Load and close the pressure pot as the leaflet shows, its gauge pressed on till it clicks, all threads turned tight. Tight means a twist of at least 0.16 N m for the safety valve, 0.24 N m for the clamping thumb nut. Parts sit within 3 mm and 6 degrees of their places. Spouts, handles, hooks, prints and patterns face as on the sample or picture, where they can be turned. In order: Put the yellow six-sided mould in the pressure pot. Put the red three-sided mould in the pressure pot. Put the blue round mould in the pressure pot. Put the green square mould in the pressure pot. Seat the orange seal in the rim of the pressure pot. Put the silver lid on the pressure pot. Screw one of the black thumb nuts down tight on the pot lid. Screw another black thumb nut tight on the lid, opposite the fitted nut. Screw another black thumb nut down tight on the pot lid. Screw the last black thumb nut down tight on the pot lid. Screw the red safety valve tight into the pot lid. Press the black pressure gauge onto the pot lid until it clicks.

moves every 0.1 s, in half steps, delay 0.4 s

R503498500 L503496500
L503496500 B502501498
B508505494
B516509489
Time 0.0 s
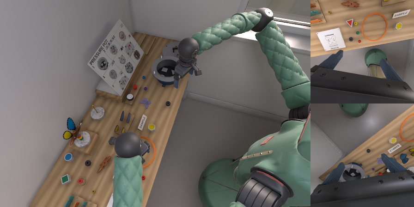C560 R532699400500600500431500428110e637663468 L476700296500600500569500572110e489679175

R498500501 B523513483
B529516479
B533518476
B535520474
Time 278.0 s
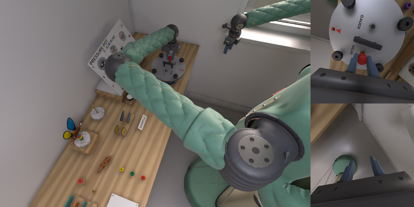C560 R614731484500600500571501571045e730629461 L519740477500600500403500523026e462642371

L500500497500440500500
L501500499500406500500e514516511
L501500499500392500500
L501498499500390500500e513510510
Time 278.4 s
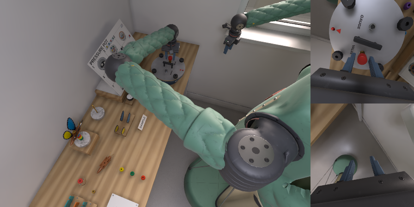C560 R614731484500600500571501571045e730629461 L519740477500600500402500522040e462642371

L500498497500390500500
L500496497500390500500
L499498496500388500500e511514508
L499498496500390500500
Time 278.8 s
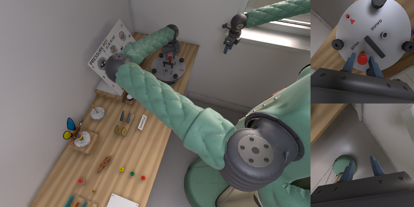C560 R614731484500600500571501571045e730629461 L519740478500600500410500457040e462643371

L500496497500388500500
L500498497500390500500e513518510
L499496499500388500500
L500496497500390500500e513514510
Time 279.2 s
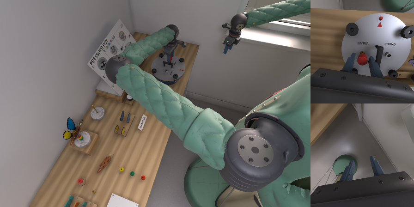C560 R614731484500600500571501571045e730629461 L519740478500600500468500405040e462644371

L501498496500388500500
L500496497500392500500e513514510
L499498496500390500500
L499496499500390500500e513514510
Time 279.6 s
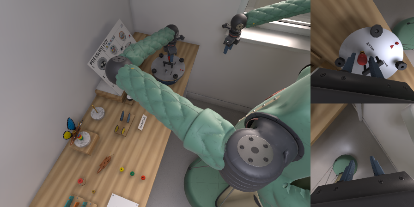C560 R614732484500600500571501571045e730629461 L519740478500600500547500412040e462646370

L500496497500392500500
L500496497500390500500
L499498496500390500500e511522505
L499498496500388500500
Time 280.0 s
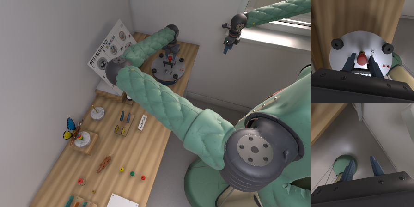C560 R614732484500600500571501571045e730629461 L519741478500600500596500473040e462647370

L500496497500390500500e513512510
L500498497500390500500
L500494497501390501500
L500496497500390500500e511520505
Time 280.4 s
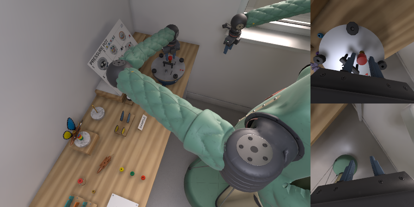C560 R614731484500600500571501571045e730629461 L519740478500600500587500550040e462650369

L500498497501392499500
L500498497501408499460
L501498496500448500500e514512511
L500496497
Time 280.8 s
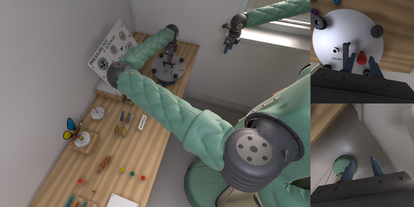C560 R614732484500600500571501571045e730629461 L519740478500600500523500597040e462652369

hold
hold
hold
L500496497500516500500
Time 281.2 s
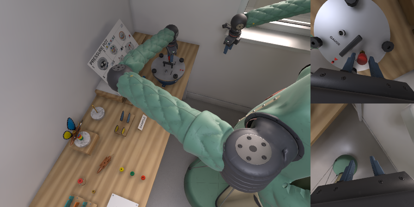C560 R614731484500600500571500571045e730629461 L519740478500600500471500596029e462653368

L500496497500558500500
L500496497500594500500e513500512
L499496499500608500500e514492517
L499496499500610500500
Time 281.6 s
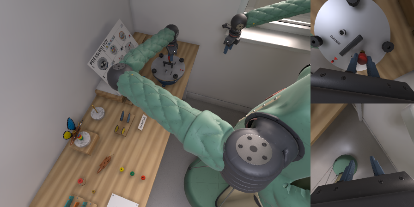C560 R614731484500600500571501571045e730629462 L519740478500600500475500597026e462653368

L499496499500610500500e512496511
L499496499500612500500
L499496499500612500500e514494517
L500496500501612499500
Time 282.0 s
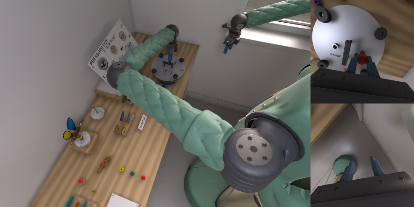C560 R614731484500600500571500571045e730629462 L519740478500600500546500589026e462651369

L500496500501610499500e514498517
L500496500500610500500
L500496500501612499500e512498511
L500496500501610499500
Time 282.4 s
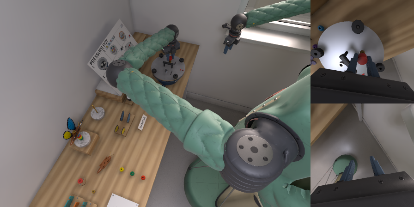C560 R614731484500600500571500571045e730629462 L519740477500600500596500528026e462649369

L501496499500610500500
L501496499501608499500e512502511
L503496500501608499500
L503496500500610500500e516502515
